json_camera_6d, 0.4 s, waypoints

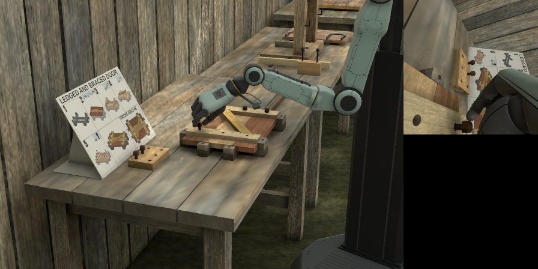R -4 -43 2273, -44 60 67, -78 13 -62, 13, tips 20 33 148, 21 79 150, 8 51 87, -13 49 79. Base. Camera 870, -1 -93 -36
{"arm": {"position": [-0.004, -0.043, 2.273], "rotation": [0.455, 0.791, -0.409, -0.776, 0.127, -0.618], "gripper": 0.013, "thumb": [0.020, 0.033, 0.148], "index": [0.021, 0.079, 0.150], "middle": [0.008, 0.051, 0.087], "ring": [-0.013, 0.049, 0.079]}, "base": [0.000, 0.000, 0.000]}

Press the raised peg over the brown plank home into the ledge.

{"arm": {"position": [-0.008, -0.064, 2.260], "rotation": [0.455, 0.791, -0.409, -0.776, 0.127, -0.618], "gripper": 0.014, "thumb": [0.020, 0.033, 0.148], "index": [0.021, 0.078, 0.150], "middle": [0.008, 0.052, 0.090], "ring": [-0.013, 0.049, 0.080]}, "base": [0.000, 0.000, 0.000]}
